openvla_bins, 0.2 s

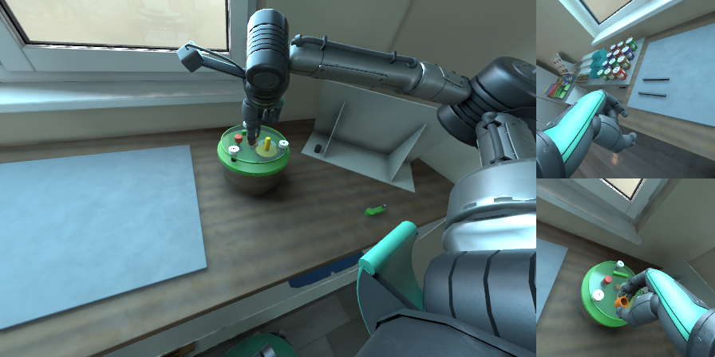R -36 -99 443, -14 66 73, 8 -73 68, 14, tips 15 31 124, 24 61 126, 7 60 125, -10 43 56, -22 41 51. L -549 180 66, -11 71 70, 90 37 -23, 21, tips 15 -22 125, 15 -72 125, 7 -43 74, -10 -40 66, -22 -39 60. Base. Head -35 35. Camera 448, 12 -71 -70

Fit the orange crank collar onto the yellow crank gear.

146 110 138 128 128 131 0 129 128 127 128 128 128 128 128 128 128 128 128 128 129 128 128 128 128 128 128 128 54 128 128 128 128 128 128 128 128 128 128 128 128 128 128 128 128 128 128 128 128
